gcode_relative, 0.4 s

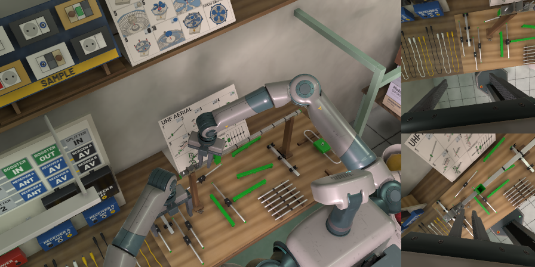R 602 120 337, 13 3 -99, -76 -64 -12, 22. L 433 360 368, 0 0 -100, 0 -100 0, 128. Base. Camera -242 569 1666, 57 -30 -77, -53 -85 -6

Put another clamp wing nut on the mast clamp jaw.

T1 G91 G1 X-13.2 Y3.6 Z-24.1 A-0.8 B-4.1 C16.2 S22.1
